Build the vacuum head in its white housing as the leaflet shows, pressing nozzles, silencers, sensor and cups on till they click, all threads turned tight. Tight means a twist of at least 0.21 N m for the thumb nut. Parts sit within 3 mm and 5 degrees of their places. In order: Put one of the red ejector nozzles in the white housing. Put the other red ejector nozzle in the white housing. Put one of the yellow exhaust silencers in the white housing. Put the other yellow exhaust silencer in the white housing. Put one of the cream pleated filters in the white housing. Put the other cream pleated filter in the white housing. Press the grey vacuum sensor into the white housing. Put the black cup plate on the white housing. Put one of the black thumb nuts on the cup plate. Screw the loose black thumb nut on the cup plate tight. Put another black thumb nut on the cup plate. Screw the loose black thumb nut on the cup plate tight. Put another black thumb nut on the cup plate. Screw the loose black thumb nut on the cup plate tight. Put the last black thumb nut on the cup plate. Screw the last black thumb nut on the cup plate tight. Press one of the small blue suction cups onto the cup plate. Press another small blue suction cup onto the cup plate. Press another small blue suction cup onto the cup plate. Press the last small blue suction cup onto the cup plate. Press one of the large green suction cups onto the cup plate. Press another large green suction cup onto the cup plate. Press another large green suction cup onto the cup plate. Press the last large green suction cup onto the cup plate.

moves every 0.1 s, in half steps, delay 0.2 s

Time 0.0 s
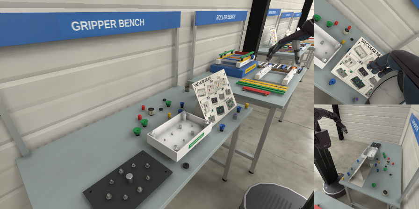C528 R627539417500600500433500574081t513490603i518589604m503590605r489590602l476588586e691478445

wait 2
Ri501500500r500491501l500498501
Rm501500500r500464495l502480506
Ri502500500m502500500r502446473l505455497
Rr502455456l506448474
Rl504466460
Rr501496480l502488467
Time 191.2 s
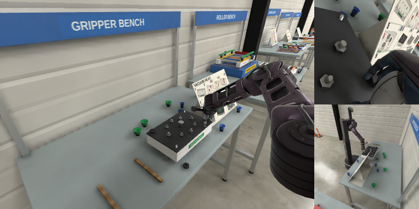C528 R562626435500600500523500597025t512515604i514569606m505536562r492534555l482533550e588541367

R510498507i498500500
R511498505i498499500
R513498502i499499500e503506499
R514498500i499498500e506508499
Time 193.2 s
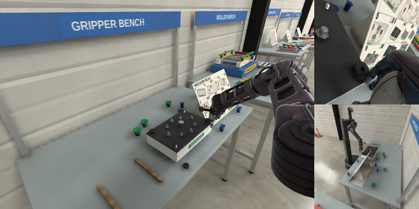C528 R570626434500600500523500597021t512515604i512559605m505536562r492534555l482533550e593540365

R482500491i501501500
R480500494i501503501
R479500498i501505501
R477500499i501506501
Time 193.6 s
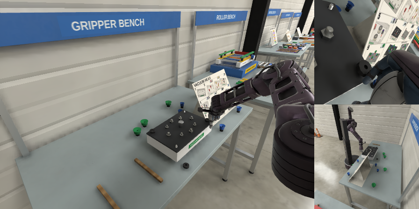C528 R569626432500600500524500597019t512515604i513557604m505536562r492534555l482533550e593540364

R477502502i501507501
R476502503i501509502
R497500501500500500500i501510502
R499502497i502512502
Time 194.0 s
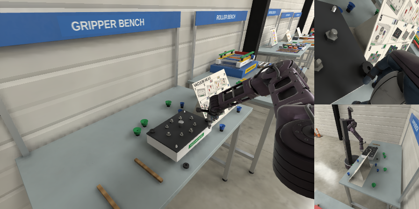C528 R567626431500600500524499597019t512515604i513557604m505536562r492534555l482533550e592540365

Ri501512501
Ri500513501
Ri499513500
Ri499513500
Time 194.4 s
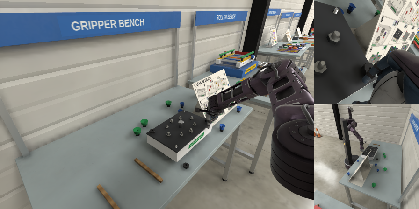C528 R566625431500600501524499597021t512515604i514559605m505536562r492534555l482533550e592540365

R500504500497498501500i499514500
R491502492497496501500i498515500
R479500484497494501500i498515500
R469500499497492501500i498512499
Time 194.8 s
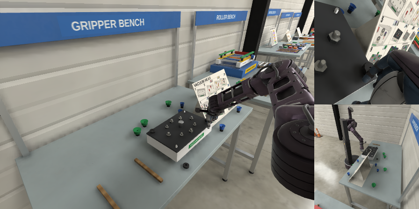C528 R566625431500600500523500597021t512515604i514561605m505536562r492534555l482533550e592539365

R467498521500492500500
R479498539500492500500i499504499
R497500544500492500500i500496500e471518514
R525498541500492500500i501491501e489518505
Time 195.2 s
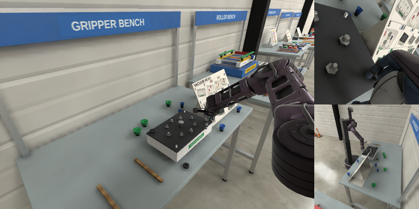C528 R561626432500600499518501598028t512515604i512573605m505536562r492534555l482533550e590539366

R548496532500492500500i501491500
R543496519i501494500m500500501
R518496505
R501498498503500499500
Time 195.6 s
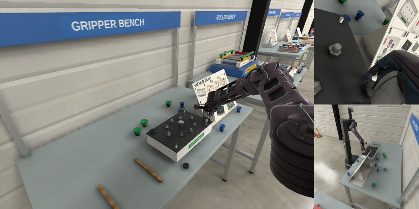C528 R567626441500600498512502599024t512515604i512566605m505536562r492534555l482533550e587542367

hold
hold
hold
hold
